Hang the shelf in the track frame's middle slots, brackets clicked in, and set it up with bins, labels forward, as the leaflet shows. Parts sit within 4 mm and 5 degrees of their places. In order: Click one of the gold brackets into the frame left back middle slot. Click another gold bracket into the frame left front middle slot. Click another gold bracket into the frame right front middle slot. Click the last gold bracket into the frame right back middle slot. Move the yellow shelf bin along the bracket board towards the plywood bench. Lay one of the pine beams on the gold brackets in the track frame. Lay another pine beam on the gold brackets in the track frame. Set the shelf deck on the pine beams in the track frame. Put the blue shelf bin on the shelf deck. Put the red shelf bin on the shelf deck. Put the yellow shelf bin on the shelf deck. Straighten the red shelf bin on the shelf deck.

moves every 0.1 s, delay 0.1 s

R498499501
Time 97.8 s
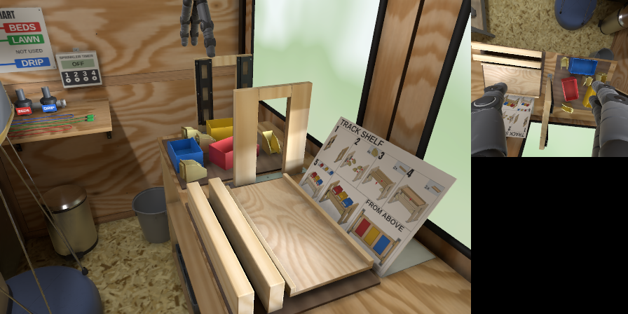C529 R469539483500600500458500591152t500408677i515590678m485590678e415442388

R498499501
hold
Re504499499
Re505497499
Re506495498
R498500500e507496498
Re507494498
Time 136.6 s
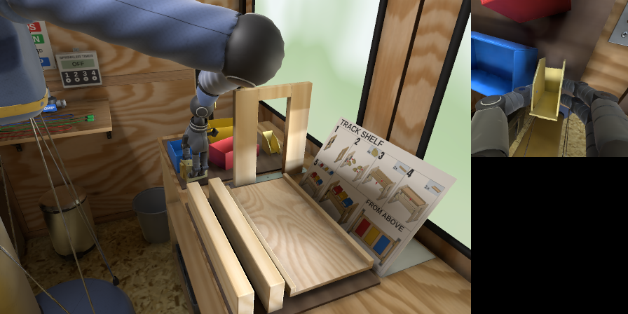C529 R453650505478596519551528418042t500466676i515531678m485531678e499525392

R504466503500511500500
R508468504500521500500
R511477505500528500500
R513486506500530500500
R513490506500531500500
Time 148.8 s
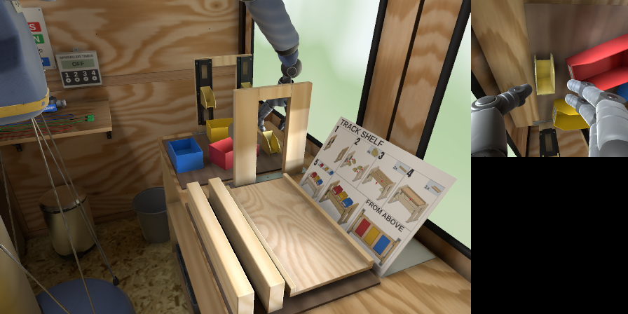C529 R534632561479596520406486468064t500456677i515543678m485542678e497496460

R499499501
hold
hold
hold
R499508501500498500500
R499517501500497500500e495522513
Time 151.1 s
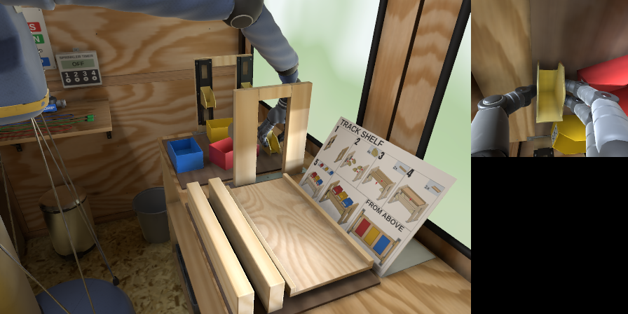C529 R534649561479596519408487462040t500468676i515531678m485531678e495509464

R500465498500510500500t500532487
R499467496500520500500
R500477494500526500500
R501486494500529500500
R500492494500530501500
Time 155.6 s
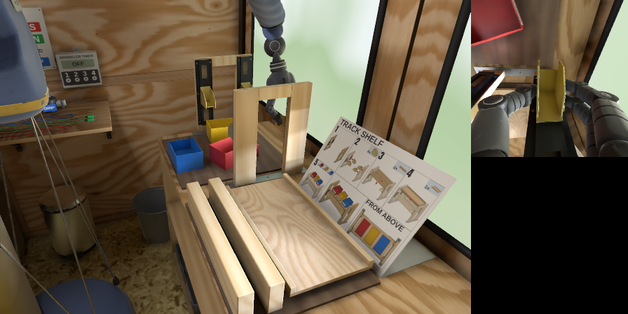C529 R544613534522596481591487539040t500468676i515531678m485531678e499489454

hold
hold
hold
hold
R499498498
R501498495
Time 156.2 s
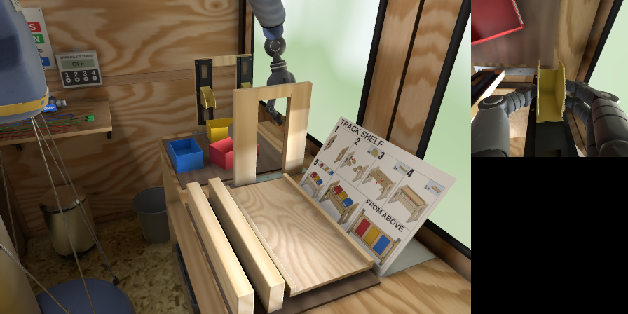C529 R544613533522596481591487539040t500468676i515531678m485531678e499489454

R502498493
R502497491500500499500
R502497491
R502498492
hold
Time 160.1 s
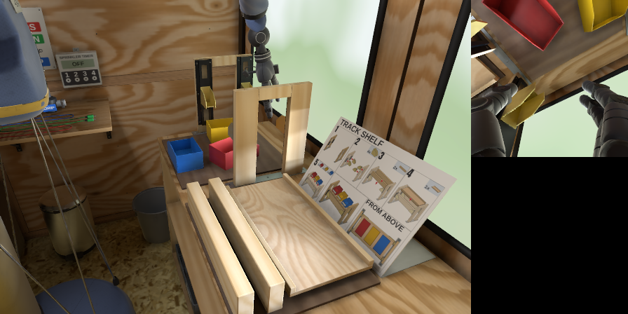C529 R529607551522597507511490599121t500427677i515571678m485571679e498471451

R486504513499470502500e499500504
R487503512499470502500e499500504
R487503512499470502500e498499506
R487504511499469502500e499504506
R486503512499469502500e501512504
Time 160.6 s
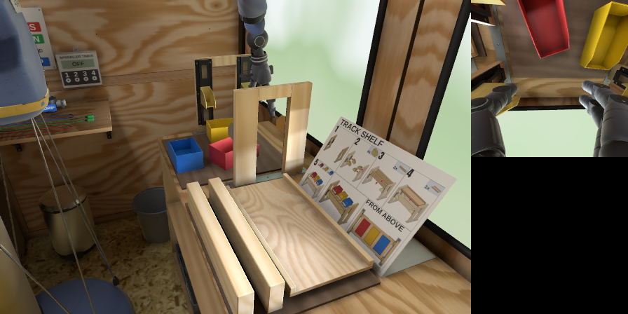C529 R522610558512598514455493589121t500427677i515571678m485571679e497469453

R486503511499470501500e500511507
R487503511498470501500e498510512
R487503511498470501500e498512512
R487503511498470500500e497509513
R486504510498470500500e497512514
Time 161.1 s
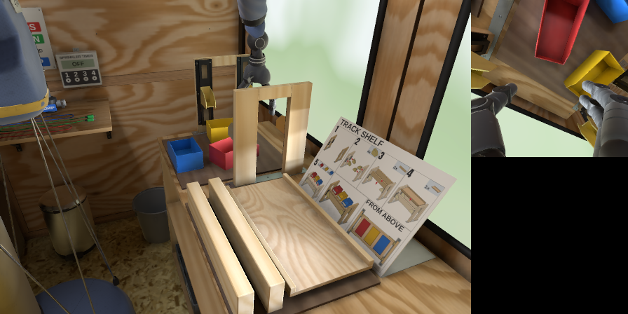C529 R516612564501599515413494550121t500427677i515571678m485571679e496473458

R486503510498470500500e495510519
R487504511498470499500e492503523
R487502513498469499500e493508521
R485504513498469499500
R485505512498470499500e491509524
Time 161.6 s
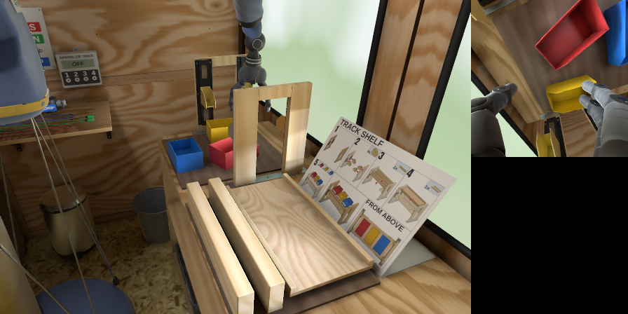C529 R509615570495599510400495494121t500427677i515571678m485571679e493476468

R486504513499470499500e491509523
R485505514499470498500e488506527
R485505514499470498500e488510527
R484505516499470498500e487509527
R484506516499470498500e487510526
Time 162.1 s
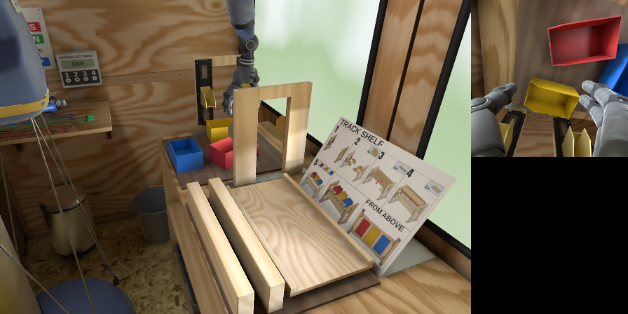C529 R502618577493600504420497440121t500427677i515571678m485571679e487478481

R484506517499470498500e487512525
R484506517500470498500e487513524
R483507517500470498500e487514523
R483507517500470497500e485508524
R484507517500470497500e486511522
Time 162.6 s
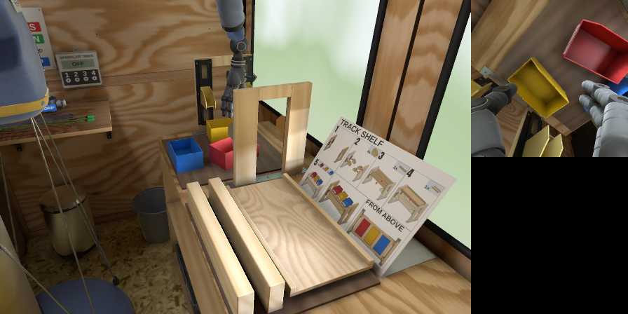C529 R494622587496600500466498406121t500427677i515571678m485571679e480482493

R484506518501470498500e486509521
R484507517501471498500e487509519
R486506515501473498500e490511515
R488505512501478499500e493511511
R492502508501486499500
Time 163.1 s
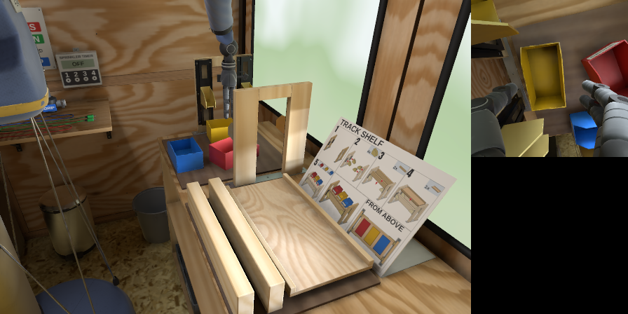C529 R487627595500600499519499402121t500427677i515571678m485571679e475486501

R495501505501493499500
R497500502
R498499500500499500500
hold
hold
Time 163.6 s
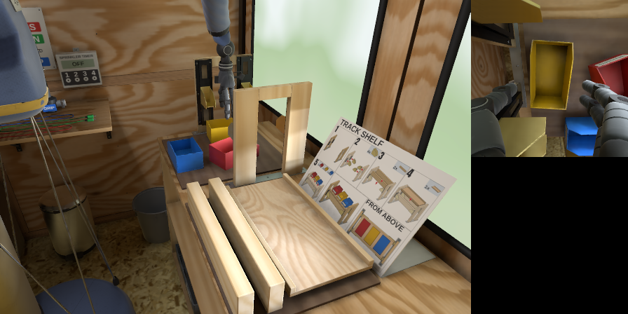C529 R485627597500600500529500404121t500427677i515571678m485571679e474486503

hold
R500508500e499516502
R502517499e502529500
R501523499500501500500
R501523499
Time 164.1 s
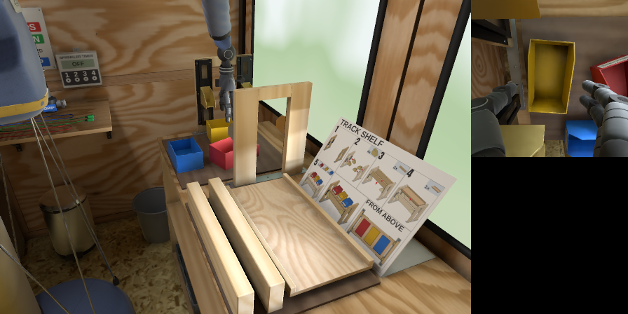C529 R486634597500600500529500404121t500427677i515571678m485571679e475493502

R498523500
R498522500t500506500i500496500m500497500
R498517500t500507500i500495500
R498511499m500496500
Rt500502500i500495500m500496500
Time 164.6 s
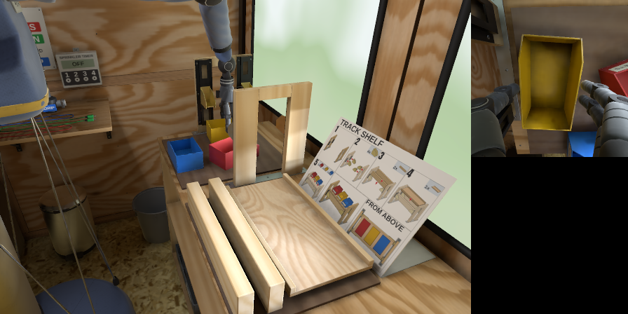C529 R486645597500600500529500404112t500433677i515567678m485568678e473501504

Ri500495500m500496500
Rt500501500i500495500m500496500
R499499501t500502500i500495500m500496500
Rt500503500i500495500m500496500
Rt500503500i500495500m500496500
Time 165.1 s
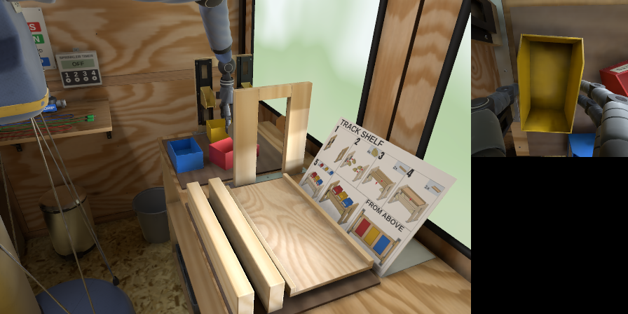C529 R486645597500600500529500404104t500435677i515561678m485563678e473502504

Rt500501500i500501500m500496500
Rt500498500i500501500m500496500
Rt500501500i500499500m500501500
Rt500514500i500489500m500491500
Rt500528498i500478499m500481499
Rt500538496i500471498m500471498
Rt500536496
Rt500537495i500469497m500470497
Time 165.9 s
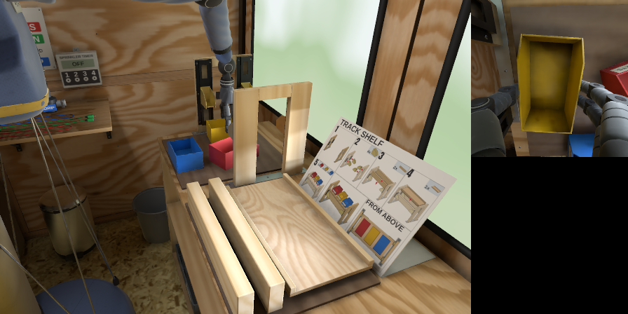C529 R486645597500600500529500404098t500438677i515559678m485559678e473502504

Rm500471497
R499496500t500538495
R500485498500502500500
R503473496500505500500
R511469487500515500500
R518473477500525500500
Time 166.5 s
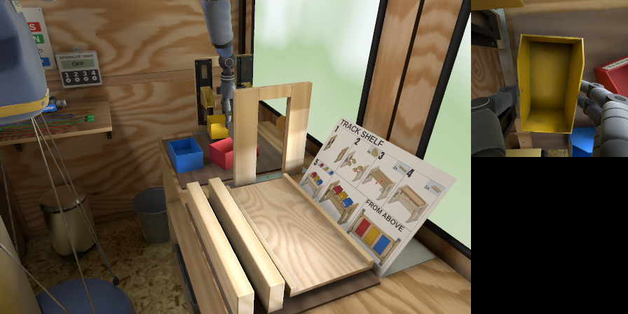C529 R489636594501600501518500402098t500438676i515559678m485559678e477496499

R522475473500529500500
R523476474499530500500
R521476475499530501500
R518477475499530500500
R512478475499531500500
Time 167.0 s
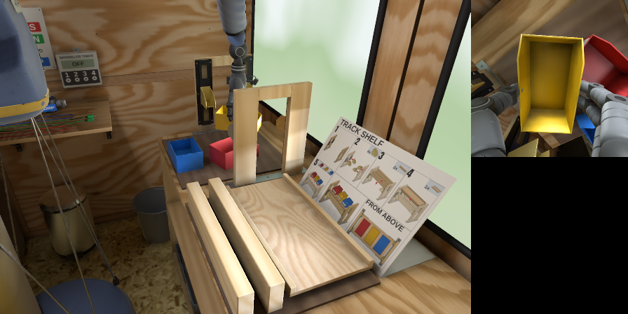C529 R501624580501600501462501408098t500438676i515559678m485559678e488492481

R504480477499530500500
R496481478500530500500
R488483480500530500500
R478485482499530501500e507498484
R469486485499530501500
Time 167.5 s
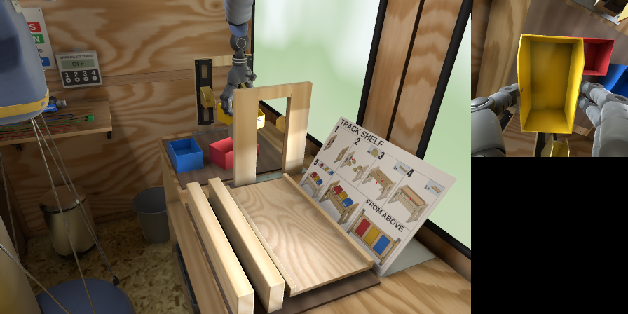C529 R497615568501600501417501444098t500438676i515559678m485559678e495491466

R460488487499530500500e502488494
R452491488499529500500e499480501
R447491490499528500500e498487504
R445493492500528501500e499499503
R445497495500528501500e496496510
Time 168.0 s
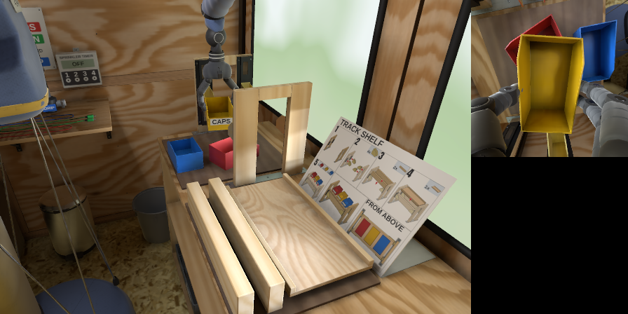C529 R472611562501600501400501497098t500438676i515559678m485559678e495486464

R448500499500529501500e494498515
R454506505499530501500e494512517
R460510511499530501500e493522520
R467515518500530501500e491527524
R472520523500530501500e488530526
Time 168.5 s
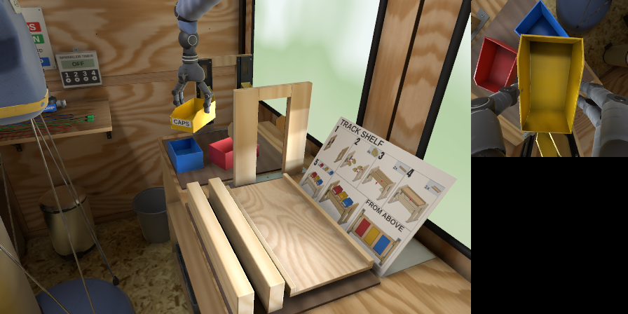C529 R449616566501600500414501551098t500438676i515559678m485559678e491492475

R478525528500530501500e485533528
R481527531500530500500e481523533
R483530532500529500500e479517534
R484534531501527500500e479524531
R489536522501520500500e484529520
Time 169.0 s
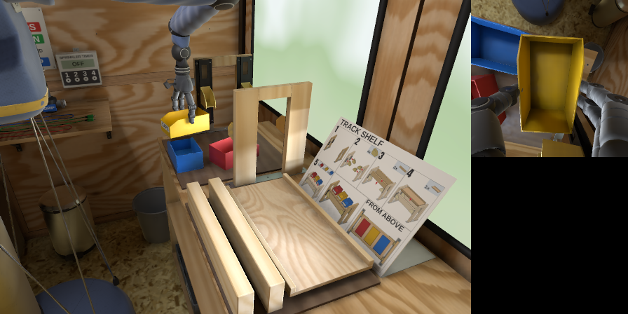C529 R439632582500600499454500589098t500438676i515559678m485559678e481505493

R494537511501511499500e488532511
R498528504501504499500e493525504
R498516501501501500500t500528498i500477499m500478499e497513501
R499506499t500510500i500492500m500492500
Rt500499500i500501500m500501500
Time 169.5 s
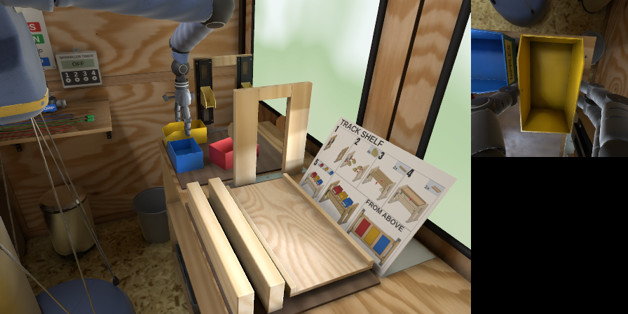C529 R438645586500600500464500593099t500438676i515559678m485559678e477515496

Rt500498500i500502500m500502500
R499498500t500497500i500503500m500503500
Rt500497500i500504500m500504500
Rt500493500i500508500m500508500
Rt500495500i500506500m500506500
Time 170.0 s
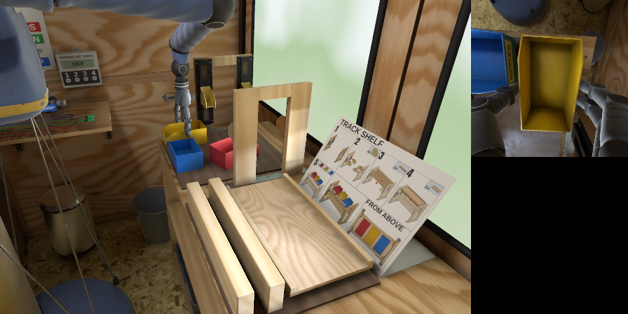C529 R438645586500600500464500593109t500432676i515564678m485564678e477515496

Rt500498500
R499498500
R499487500
R500474498t500507500i500497500m500497500
R503471484500498499500t500515500i500488500m500489500
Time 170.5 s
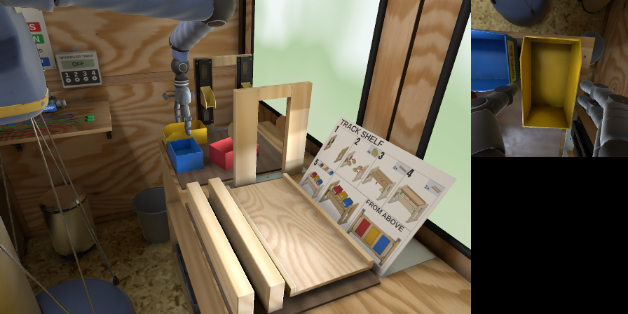C529 R438640585500600500464500593114t500431676i515567678m485567678e479512494

R508475466500495499500t500513500m500489500e521479472
R512483451500493500500i500488500m500489500e526482461
R514490444499492500500t500503500i500488500m500488500
R514495442499492500500t500502500i500488500m500488500
R514496443499492501500t500504500i500488500m500488500
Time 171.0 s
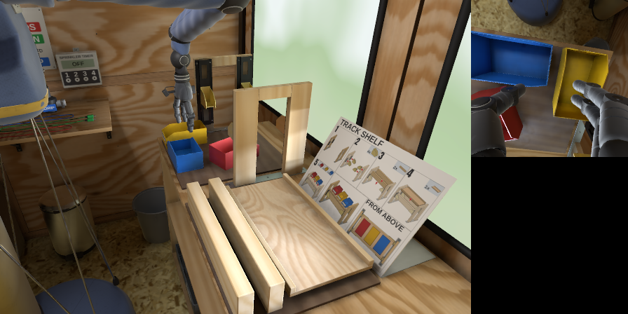C529 R444632559501600501453500588083t500444677i515549678m485550678e492503473

R513496443499492501500t500507500i500488500m500488500e521492449
R513496442499492500500t500511500i500488500m500488500e518490450
R513495443499492500500t500512500i500495500m500489500e516490449
R514496443499492500500t500512500i500495500m500495500e515491445
R514495442499491500500t500511500i500496500m500496500e512492444
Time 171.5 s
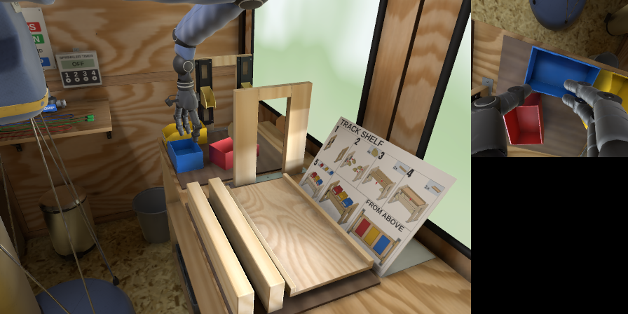C529 R452630527501600501440500580055t500458677i515537678m485535678e501498444

R513494443499489500500t500506499i500492499m500494499e509491444
R514496442499487500500t500502500i500498500m500498500e507492440
R515494443499485500500t500506499i500495499m500495499e505490439
R513495442499483500500t500502500i500501500m500502500e502490439
R514494443499481499500
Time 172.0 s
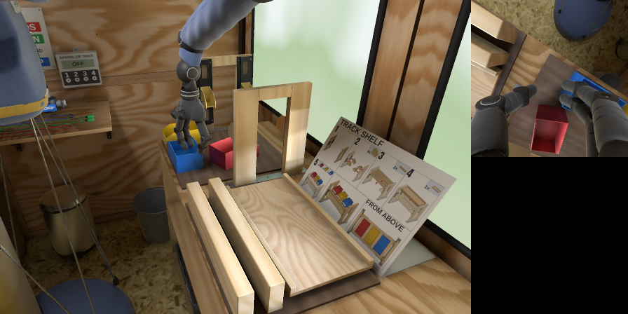C529 R459627496500600501421500561041t500467676i515530678m485530678e504492411

R514494443499480499500t500499501
R514495443499479500500m500501500e491492434
R514494442499478500500e487490433
R514493442498479500500
R513493443499479500500
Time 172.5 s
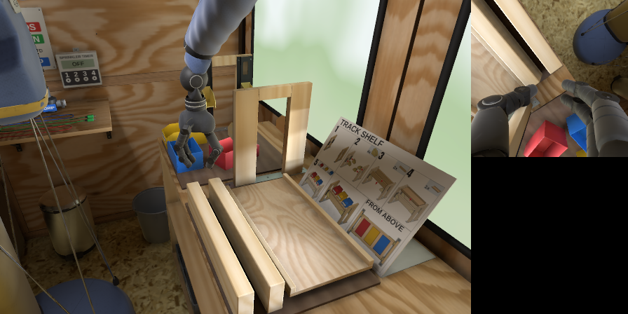C529 R467625464500600501403500526044t500466677i515532678m485532678e498487375

R514494443499479500500
R514494442499480499500e469496430
R514494441499481499500
R513493442498481500500
R513493443498481500500
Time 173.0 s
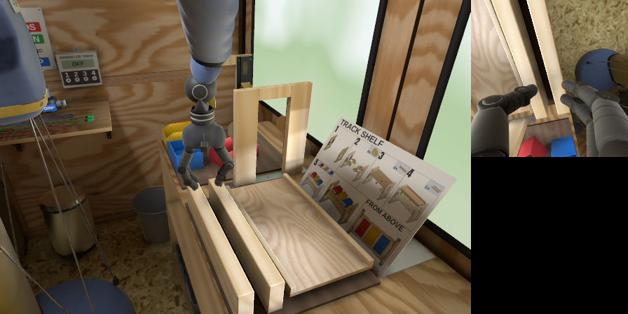C529 R475622432500600501401500488044t500466677i515532678m485532678e480487336

R512494449499483500500
R509495456499485500500e460514452
R506496469499489499500
R503497482499494499500
R502498493
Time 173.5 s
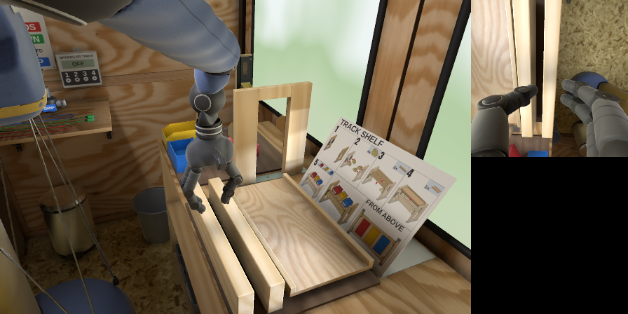C529 R480620412501600501407501464044t500466677i515532678m485532678e461492314

R500499499499499500500
hold
hold
R498498500
hold
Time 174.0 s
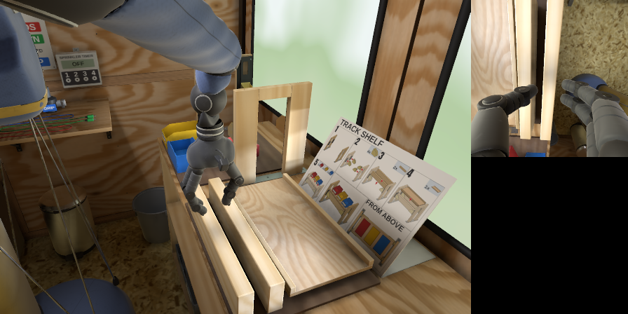C529 R480620411500600500407500464044t500466677i515532678m485532678e461492314

hold
hold
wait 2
R499498501
hold
hold
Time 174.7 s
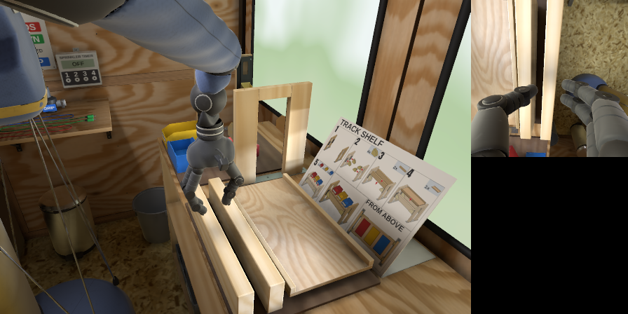C529 R480620411500600500407501464044t500466677i515532678m485532678e461492314

hold
R498508501
R497518502500501500500
R496523502
R497524502
R497524501
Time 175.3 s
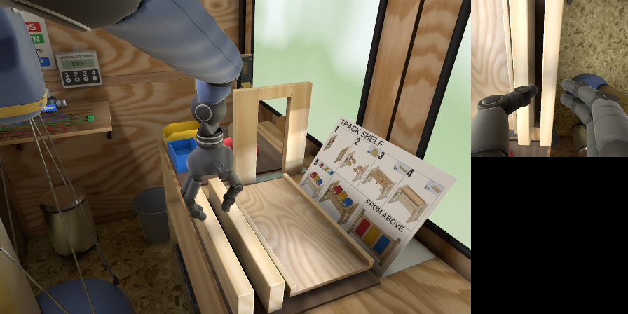C529 R479628412500600500407500464044t500466677i515532678m485532678e465494318

R498523500
R498523500
R498522500500500500500t500505499i500497500m500496500e499518499
R499517500i500496500
R498512499t500505500m500496500
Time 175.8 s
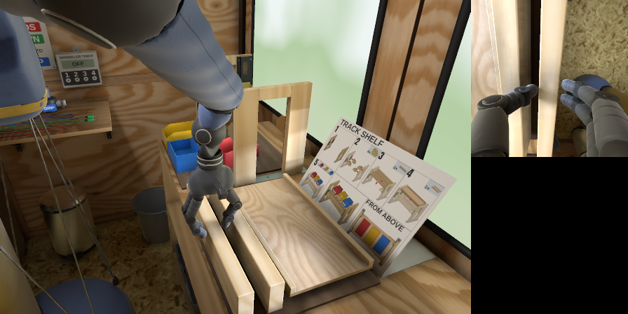C529 R479641412500600500406500465040t500468677i515531678m485531678e467500321

R498505500t500499500i500496500m500496500
Rt500499500i500496500m500496500
Ri500496501m500496501
Ri500496500m500496500
Ri500501500m500499500
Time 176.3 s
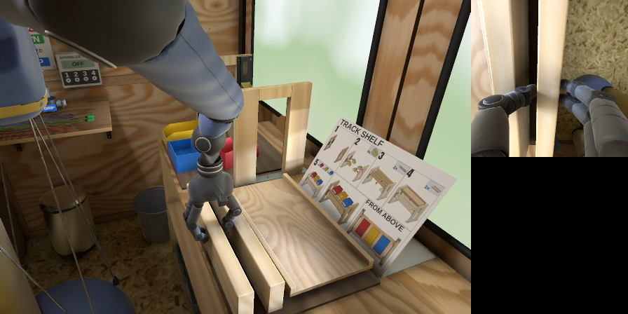C529 R479644412500600500406500465036t500467677i515526678m485526678e467501321

Rt500513496i500492497m500492497
Rt500525491i500483493m500483493
Rt500533486i500475490m500475490
R499495501t500531487i500476491
R499483501t500531487
R499468501i500476491
